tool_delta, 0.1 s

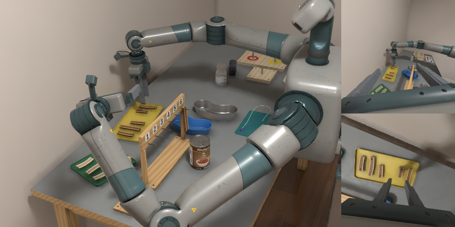R -155 959 1696, 7 100 -2, 25 0 97, 46. L -195 669 1209, 15 27 95, 97 -24 -9, 128. Base. Camera 1051, -2 53 85, 100 4 0

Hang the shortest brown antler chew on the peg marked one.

R506508513500498499500 L500501500500500500500 B500500500
